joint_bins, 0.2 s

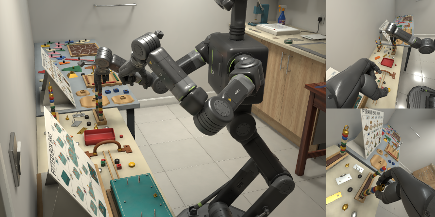R joints 56 -3 -8 68 -36 -116 69, 589 -256 185, 0 0 -100, 17 -99 0, 14, tips 15 33 124, 23 61 125, 6 62 125, -10 43 56, -22 42 51. L joints 74 52 -39 99 103 -91 15, 431 204 374, -27 -28 -92, -76 65 2, 29, tips 15 -16 124, 15 -78 125, 6 -44 74, -10 -41 66, -22 -39 59. Torso joints 345. Base. Camera 524 1438 826, -14 -90 -41, -99 15 1

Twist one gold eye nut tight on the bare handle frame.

128 128 128 128 128 128 128 0 128 128 128 128 128 128 128 127 128 128 128 128 128 128 128 128 128 128 128 128 128 128 78 128 128 128 128 128 128 128 128 128 128 128 128 128 128 128 128 128 128 128
